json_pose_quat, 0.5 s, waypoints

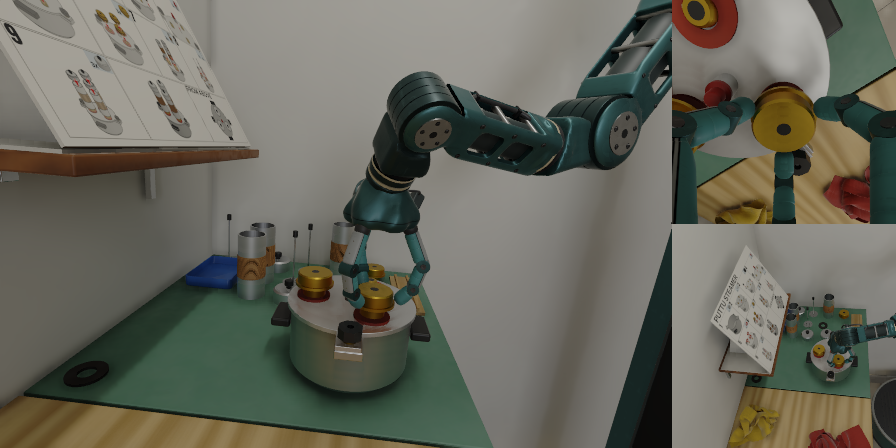R 527 121 148, -1 1 -100, -36 93 1, 55, tips 0 -36 152, 32 18 152, -30 17 152. Base. Camera 576 568 341, 2 -97 -22, -100 -4 7
{"arm": {"position": [0.527, 0.121, 0.148], "rotation": [0.002, 0.185, -0.983, -0.003], "gripper": 0.055, "thumb": [0.000, -0.036, 0.152], "index": [0.032, 0.018, 0.152], "middle": [-0.030, 0.017, 0.152]}, "base": [0.000, 0.000, 0.000]}

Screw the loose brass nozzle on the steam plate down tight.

{"arm": {"position": [0.526, 0.120, 0.148], "rotation": [0.000, 0.643, -0.766, 0.000], "gripper": 0.048, "thumb": [0.000, -0.032, 0.152], "index": [0.029, 0.017, 0.152], "middle": [-0.028, 0.016, 0.153]}}
